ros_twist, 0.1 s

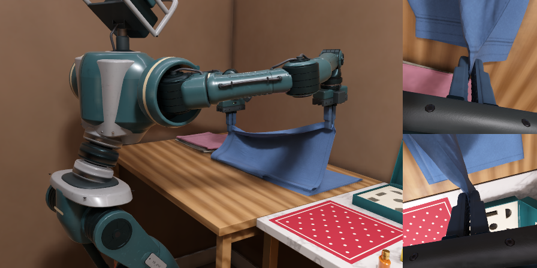R 566 -362 976, 11 -1 -99, 98 -14 11, 4. L 560 73 889, 4 -2 -100, -99 13 -4, 6. Base. Camera -562 -1023 1227, 64 73 -23, 75 -66 2

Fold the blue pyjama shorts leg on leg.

right_twist: {linear: {x: 0.083, y: -0.012, z: -0.068}, angular: {x: -0.02, y: -0.14, z: 0.00}}
right_gripper: {position: 0.000}
left_twist: {linear: {x: 0.045, y: -0.004, z: -0.037}, angular: {x: -0.01, y: -0.02, z: 0.01}}
left_gripper: {position: 0.007}
cmd_vel: {linear: {x: 0.000, y: 0.000}, angular: {z: 0.00}}
